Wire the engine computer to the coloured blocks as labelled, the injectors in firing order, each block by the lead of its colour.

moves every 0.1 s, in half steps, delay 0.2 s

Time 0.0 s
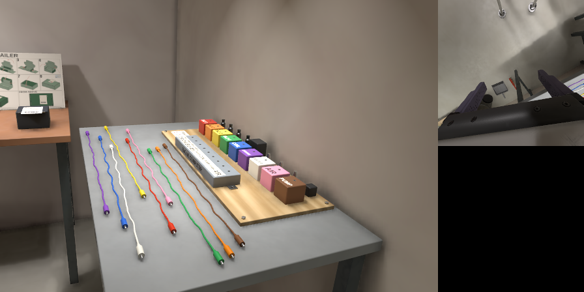C519 R378555376500600500498500600110e305513324

hold
B502502500
B509508500
B518516500
B528525500
B535531500
B541536500
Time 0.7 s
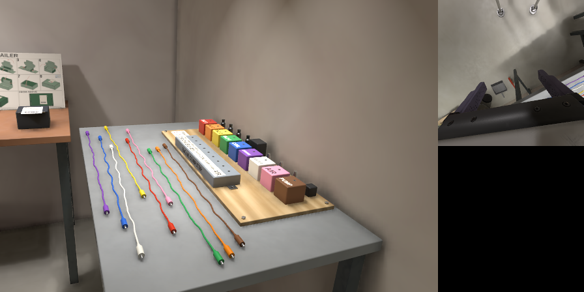C519 R384555381500600500498500600110e311513330

B544539500
B545541500
B544540500
B541537500
B537533500
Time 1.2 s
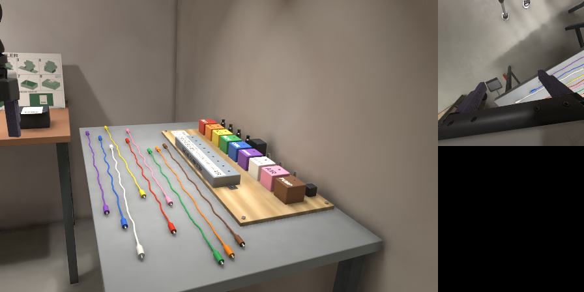C519 R406555402500600500498500600110e333513350

B530527500
B522520500
B513511500
hold
hold
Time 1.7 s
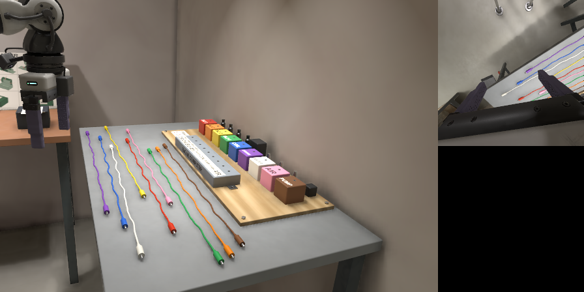C519 R420555415500600500498500600110e347513363

hold
hold
hold
hold
hold
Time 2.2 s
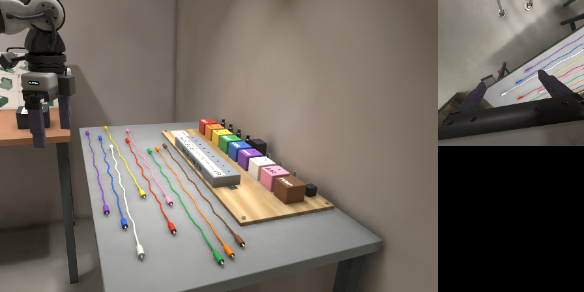C519 R420555415500600500498500600110e347513363

hold
R506500503501500497500
R515500508502498495500
R528502515503498492500
R543502523504496487500
R557502531506494481500
R569500541509492478500
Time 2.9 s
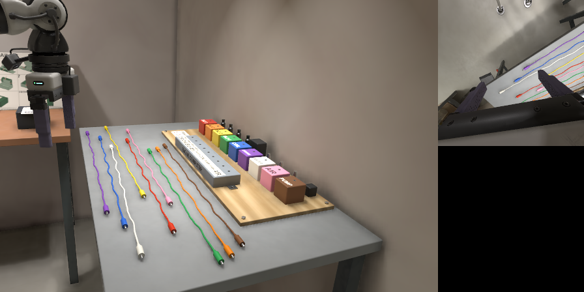C519 R425555417506600502497499600110e351514363

R580498551511492474500
R590494561514490470500
R597490574517488467500e563526508
R602486589520486465500
R607480602523486461500
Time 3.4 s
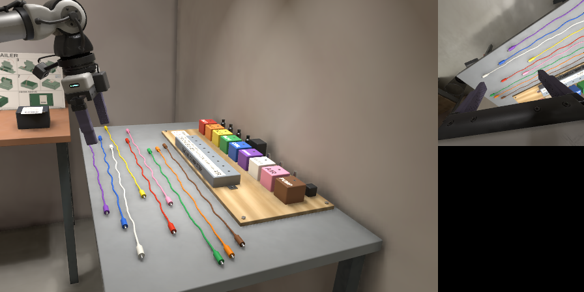C519 R444554429526596511489491599110e365520364

R607474616524484460500
R604466631528482458500
R596458646532478457500e591546541
R587452660533476456500e594548551
R572446670536476457500
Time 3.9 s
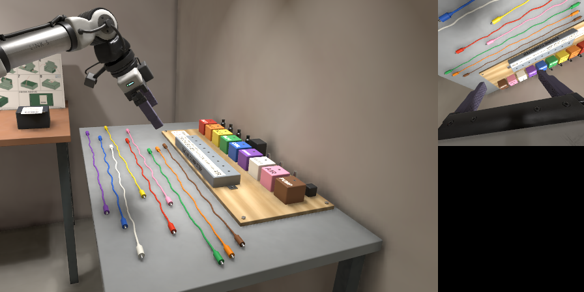C519 R470548458552578536469478593110e388531372

R555442681539474457500e593554571
R535442689539470457500e590554582
R515438695540468459500e585558591
R494436697542466460500e580560603
R475432695546466458500e570552605
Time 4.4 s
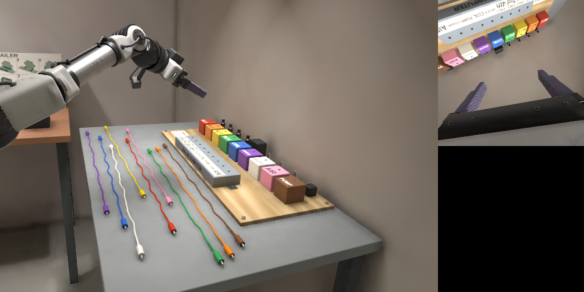C519 R486534503561540568439469573110e412544391

R459430681548464457500e560546606
R448432651546466458500e546530593
R445442612538466460500e532510571
R441456578528464463500e522492547
R441476555516462465500e516478530
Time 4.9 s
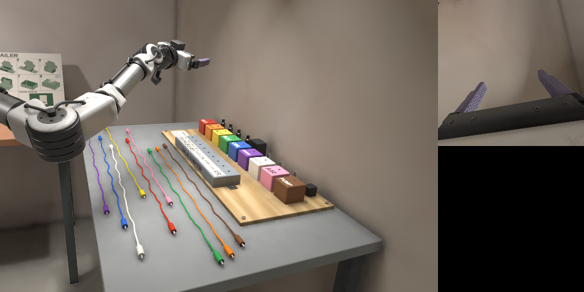C519 R478517548542490590411474539110e426551415

R437500544504460469500e514470522
R435524536492458471500e512466519
R434546530480456474500e510462515
R436566524470458477500e509458513
R441580517460462480500
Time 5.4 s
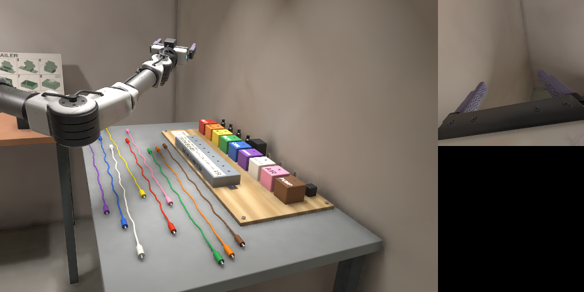C519 R460518562499480598400502499110e429544421

R451590510455466483500
R462594501451470485500e508460525
R474598493450474486500e510510528
R490598485448482486500e508508525
R501590479448488486500e507478526
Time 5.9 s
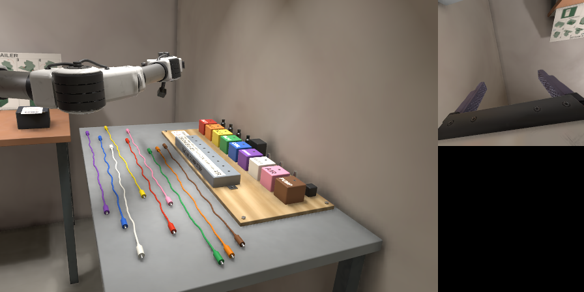C519 R449538564472516595405509470110e432534426

R507582474451492487500e505470522
R515574472453496488500e503478519
R520560469458500488500e503474519
R521550471462502488500e502476517
R519542472468502490500e501484511
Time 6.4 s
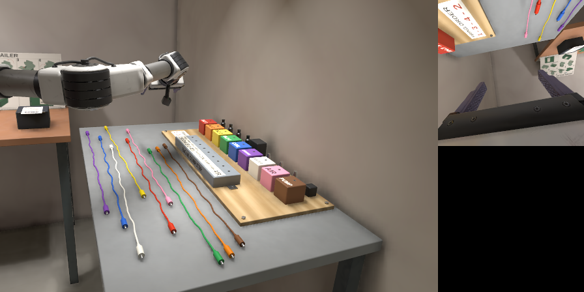C519 R450559558468557576409503459110e433529431

R521532476476504492500e502486512
R517524480481504494500e501490506
R511516486487502496500e500496504
R506506495492502497500
hold
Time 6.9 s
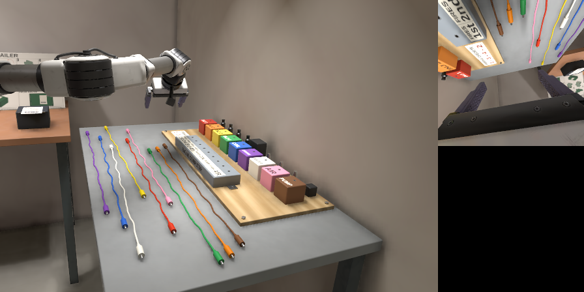C519 R455568551475575561408500461110e433526433

hold
hold
R500516500500500500460
R502530499500500500460
R502540499500500500460
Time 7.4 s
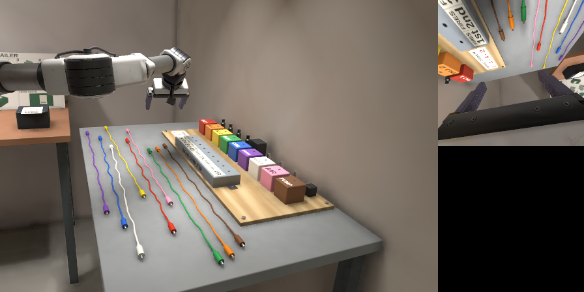C519 R456570551476577559407500462110e433526434

R500540500
R501540502
R501538502502500499460
R503540501499500498460
R502538499499500498460
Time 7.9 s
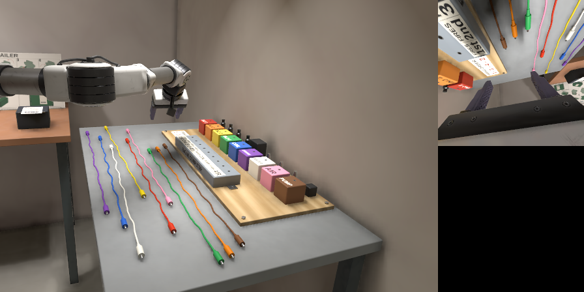C519 R456581551476576560408500462060e433531434

R501538502500500500468
R501540502
R501540502
R503534501
R502522499
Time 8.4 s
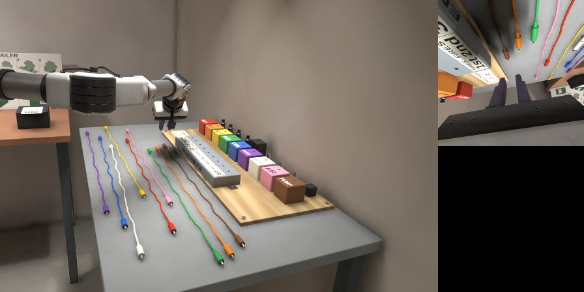C519 R456590551476577559408500462021e434536435

hold
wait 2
R500500500
R500504500
R498518501
R499532503
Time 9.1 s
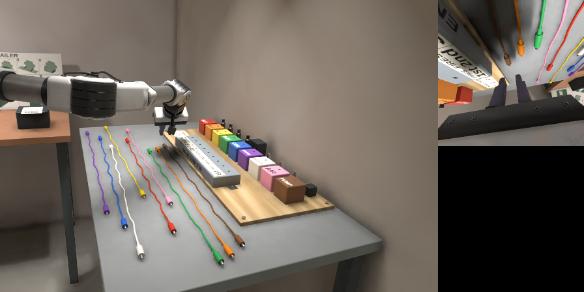C519 R457593551476577559408500462021e434538435

R499540503
R499542503
R498536501
R500528500
R500522500
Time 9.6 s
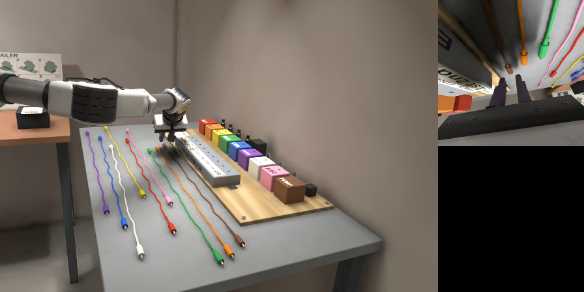C519 R456602552476577559408500462021e434543436

R500520500
R500514500
hold
hold
R500504500
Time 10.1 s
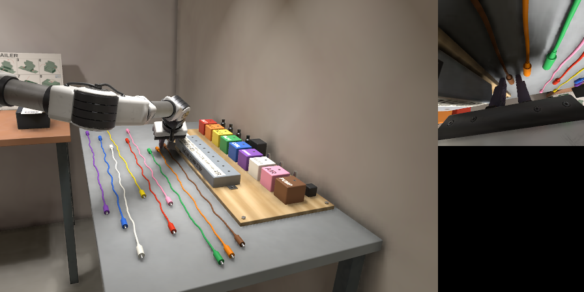C519 R456606552476577560408501462021e433545436

R500502500499500498479
hold
hold
R503502501500500500500
hold
hold
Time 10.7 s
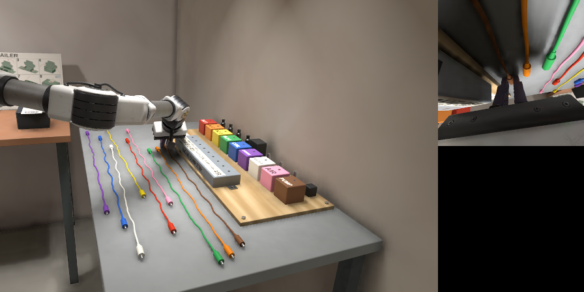C519 R456606552476577560408501462011e433544436

hold
R504478498
R506452495497498499500e501478497
R511420486491494496500
R514406479485488492500
R518408477477484490500
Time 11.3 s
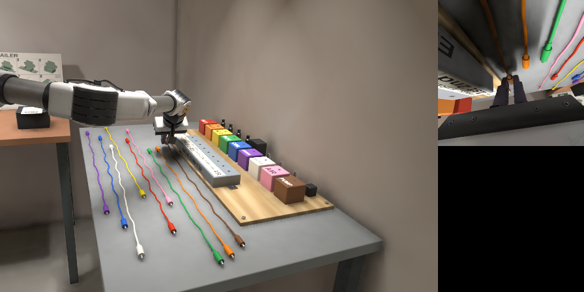C519 R458597550476578557408501460011e434539436

R518416479473480487500
R517424480471478483500
R516426478470476482500
R518426477472476481500
R518428475474476480500
